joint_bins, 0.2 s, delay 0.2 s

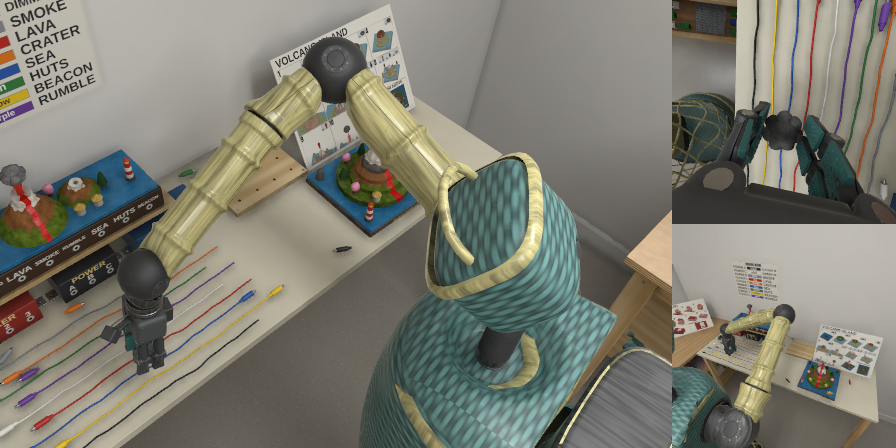R joints 115 7 65 107 106 54 19, 596 220 77, 5 15 -99, 95 -30 0, 47. Torso joints 579. Base. Camera -32 503 1204, 38 -53 -76, -76 -64 6

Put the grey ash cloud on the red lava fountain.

133 146 125 141 128 130 122 93 128 128 128 128
